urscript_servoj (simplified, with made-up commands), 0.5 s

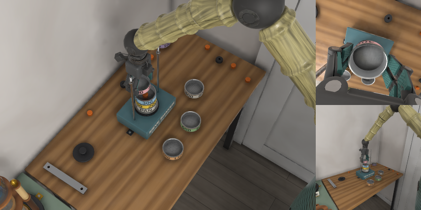R joints 138 8 -8 97 -1 -40 6, 775 -367 198, 1 -1 -100, -29 -96 1, 78. Torso joints 608. Camera 444 425 1458, 16 -49 -86, -95 -32 0
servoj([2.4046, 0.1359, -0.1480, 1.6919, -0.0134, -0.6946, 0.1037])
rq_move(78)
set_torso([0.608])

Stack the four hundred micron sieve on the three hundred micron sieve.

servoj([2.4352, 0.1303, -0.1497, 1.7604, -0.0129, -0.6649, 0.1055])
rq_move(99)
